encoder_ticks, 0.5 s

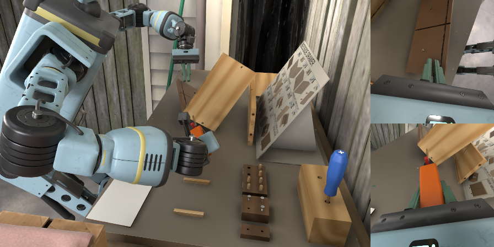R joints 77 89 -67 109 -22 47 -130, 444 -324 90, 28 87 -40, 85 -4 52, 42. L joints 129 59 -102 115 -62 54 -48, 461 157 116, -3 -62 -79, -100 6 0, 6. Torso joints 343. Base. Camera 312 -1072 551, 10 88 -46, 99 -12 0
2925,3062,1289,3293,1798,2584,567,42,3521,2715,884,3359,1348,2668,1507,6,343,0,0,2048

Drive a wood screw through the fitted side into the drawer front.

2927,3064,1292,3295,1799,2586,569,32,3616,2713,928,3348,1421,2755,1546,32,341,0,0,2048
